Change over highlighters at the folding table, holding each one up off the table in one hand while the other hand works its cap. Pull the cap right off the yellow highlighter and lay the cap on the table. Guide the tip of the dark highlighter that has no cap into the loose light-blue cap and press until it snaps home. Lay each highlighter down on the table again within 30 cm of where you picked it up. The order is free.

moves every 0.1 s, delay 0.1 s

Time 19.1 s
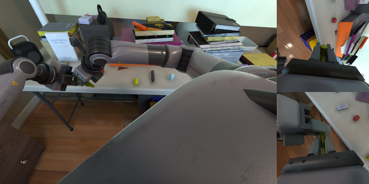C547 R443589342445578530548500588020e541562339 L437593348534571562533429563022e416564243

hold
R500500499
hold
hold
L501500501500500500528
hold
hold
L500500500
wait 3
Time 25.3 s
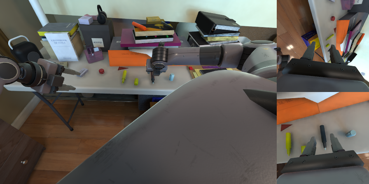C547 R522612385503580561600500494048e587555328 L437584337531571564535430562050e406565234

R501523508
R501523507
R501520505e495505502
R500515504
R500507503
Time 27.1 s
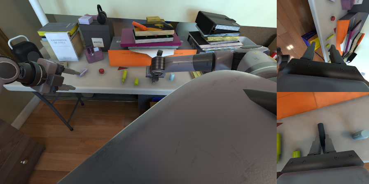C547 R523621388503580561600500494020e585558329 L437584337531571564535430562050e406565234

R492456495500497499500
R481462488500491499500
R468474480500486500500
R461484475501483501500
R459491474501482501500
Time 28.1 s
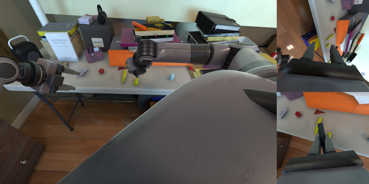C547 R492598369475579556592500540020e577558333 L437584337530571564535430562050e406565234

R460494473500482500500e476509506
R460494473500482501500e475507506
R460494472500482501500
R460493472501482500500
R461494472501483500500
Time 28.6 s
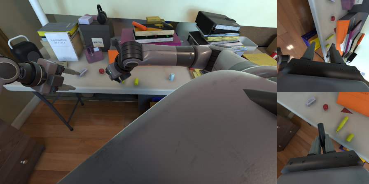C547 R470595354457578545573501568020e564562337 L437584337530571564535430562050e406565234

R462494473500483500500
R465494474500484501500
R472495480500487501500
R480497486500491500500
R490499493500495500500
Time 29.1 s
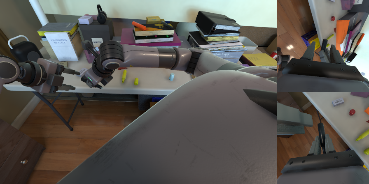C547 R450592341445578531550500587020e548564338 L437584337530571564535430562050e406565234

hold
R501500500
hold
R500500500 L500501501
L503507506
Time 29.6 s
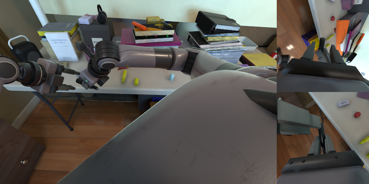C547 R448591339444578529546500589020e546564338 L437584337530571564535430562050e406565234

L506514511
L507517514500499500500
L507517515
L506514513
L504511510
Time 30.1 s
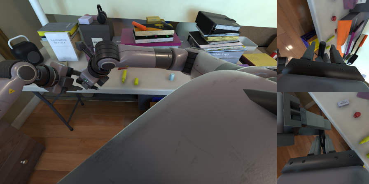C547 R448591339444578529546500589020e546564338 L440591343530571564534430562050e411566238

L502506505
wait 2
L500500500500500500460
L500500500500500500460
L500499500500500500460
hold
L500500500
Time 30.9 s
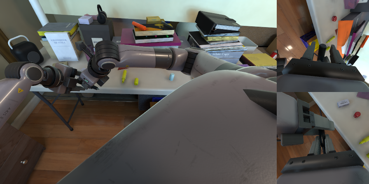C547 R448591339444578529546500589020e546564338 L441593345530571564534429562050e414566240

hold
hold
L501499500500500500476
hold
hold
hold
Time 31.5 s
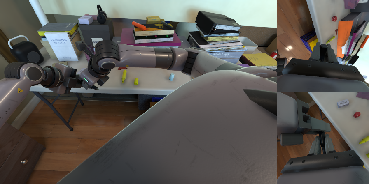C547 R448591339444578529546500589020e546564338 L440593345530571564534430562022e414566240

hold
hold
hold
hold
R499501500500500500531
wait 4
R500500500
L499501500
hold
R503494499
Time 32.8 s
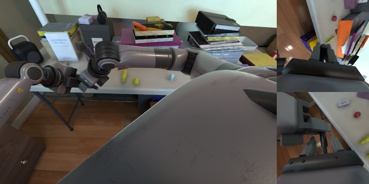C547 R448591339444578529546500589051e546564338 L441593345530571564534430562022e414566240

R509483496
R521478498500503500500
R535482504500507500500
R545491513500511500500e539487499
R550502519499514500500e546487495
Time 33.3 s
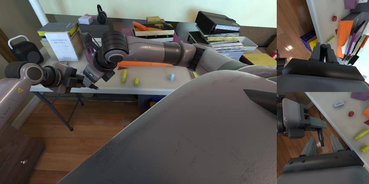C547 R457584338445578532551500586051e553561339 L441593345530571564534430562022e414566240

R551509522499516499500 L500501500500499498500
R551512523500516499500 L500502500500498494500
R551512525500516500500 L500502501500497489500
R550511526499517500500 L500503501501496485500
R550511526499517499500 L500503501501495483500
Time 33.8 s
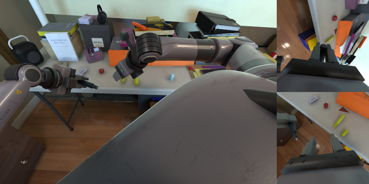C547 R487588351458578547575501566051e583552331 L441594346536567565523426563022e414569239

R550511525500516499500 L499503501500494483500
R551511523500516500500 L500502502500495483500
R552511521500516500500 L500503501500495482500
R553511520499516499500 L500504501500495482500
R553511519499516499500 L499503502501494483500
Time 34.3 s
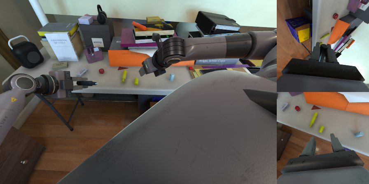C547 R512593363473578556590501543051e597541322 L440596346548554569495423564022e415574237

R553511519500516500500 L500502502501495483500
R553511521500517500500e514482481 L499503501500495483500
R549515522499517499500 L499503501500495483500
R542521524500516499500 L498503502500494482500
R530525522500514499500 L498503502500494482500
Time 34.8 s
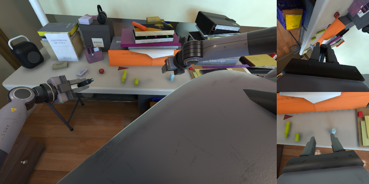C547 R541600374492579561599501512051e606530312 L440597347556537574464430561022e419581235

R516523517500510500500 L499502501500495483500
R506516510500505500500 L499502501500495483500
R501507504500502500500 L498502501500495483500
L498502502501495483500
L498503502501495483500
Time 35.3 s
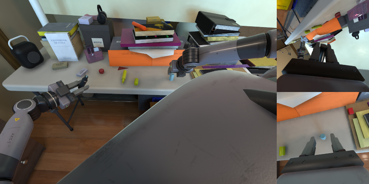C547 R550609381502579562600500497051e604534315 L438599348557518580437446557022e423586233

L498502501500495486500
L498501501500496490500
R500500500 L499500501500498493500
hold
hold
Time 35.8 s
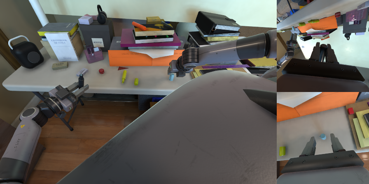C547 R550609381502579562600500497051e604534315 L437599348554504584423462551022e428588233

hold
R500508504
R499516509
R499520510
R500519509
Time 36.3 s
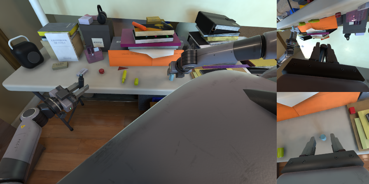C547 R550613383502579562600500497051e602536316 L437600348554504584422463551022e428588233

R500517507
R500513505
R500507503
hold
hold
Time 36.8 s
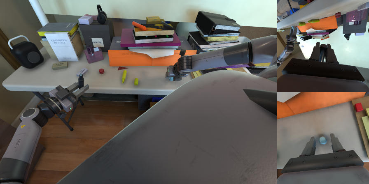C547 R550620387502579562600500497051e600540319 L437600348554504584423463551022e428588233

R500500500500500500460
R500500500500500500460
R500500500500500500460
R500500500500500500460
R500500500500500500490
R500500500500500500490
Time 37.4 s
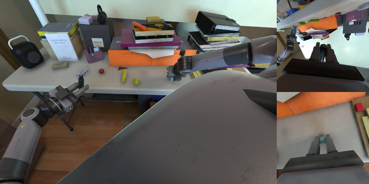C547 R550620387502579562600500497024e600540319 L437600348554504584423463551022e428588233

R500500500500500500490
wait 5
R500487500
R500472500
R498459499500499500500
R493453497501498500500
R480456492502494501500
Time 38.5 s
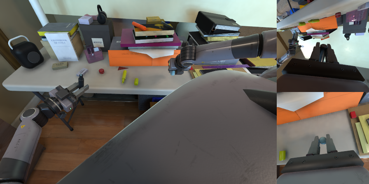C547 R549607387501579562600500498024e602536317 L437600348554504584423463551022e428588233

R467463486503489502500
R457472482504486503500
R453479480505485503500
R450482479505485503500
R450482478505484503500
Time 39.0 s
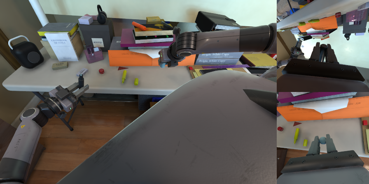C547 R528590378484574566598504520024e603534316 L437600348554504584423463551022e428588233

R450482478505484503500
R450482478505484504500
R449483479505484504500
R449483480505484503500
R450482480505484503500
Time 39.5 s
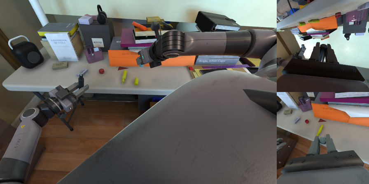C547 R500581366460566563587506549024e595543324 L437600348554504584423463551022e428588233

R450482478505484503500e472517518
R451482475505485504500e468515517
R452482473505485504500e466514516
R452484473505484503500e465512515
R453486472505484503500
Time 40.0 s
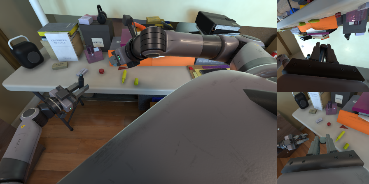C547 R473571353439558554569504573024e578553334 L437599348554504584423463551022e428588233

R456493470505484503500
R461502468505485503500
R471507473504489503500
R481508480502493502500
R491505489501496501500
